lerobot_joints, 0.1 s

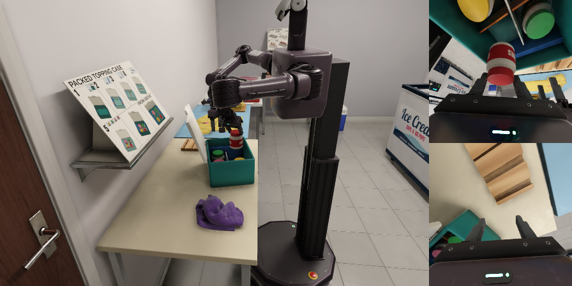R joints 106 64 -124 115 -69 -2 -10, 405 -300 162, 0 0 -100, -52 -85 0, 68. L joints 91 20 -107 111 -44 13 61, 306 -107 209, -30 -49 -82, 85 -52 0, 57. Torso joints 822. Base. Camera 397 1132 736, 2 -90 -43, -100 1 -5
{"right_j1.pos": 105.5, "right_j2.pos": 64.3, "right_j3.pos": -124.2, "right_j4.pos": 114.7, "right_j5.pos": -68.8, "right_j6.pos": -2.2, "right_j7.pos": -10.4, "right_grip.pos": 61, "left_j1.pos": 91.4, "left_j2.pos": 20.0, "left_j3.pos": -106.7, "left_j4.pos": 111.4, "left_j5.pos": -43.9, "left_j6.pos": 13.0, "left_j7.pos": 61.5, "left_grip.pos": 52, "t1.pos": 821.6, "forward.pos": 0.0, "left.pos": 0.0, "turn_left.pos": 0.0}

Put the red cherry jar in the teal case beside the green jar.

{"right_j1.pos": 105.5, "right_j2.pos": 64.3, "right_j3.pos": -124.2, "right_j4.pos": 114.8, "right_j5.pos": -68.8, "right_j6.pos": -2.2, "right_j7.pos": -10.4, "right_grip.pos": 61, "left_j1.pos": 87.6, "left_j2.pos": 18.9, "left_j3.pos": -109.5, "left_j4.pos": 108.6, "left_j5.pos": -41.9, "left_j6.pos": 10.5, "left_j7.pos": 57.7, "left_grip.pos": 43, "t1.pos": 821.7, "forward.pos": 0.1, "left.pos": -0.1, "turn_left.pos": 0.0}
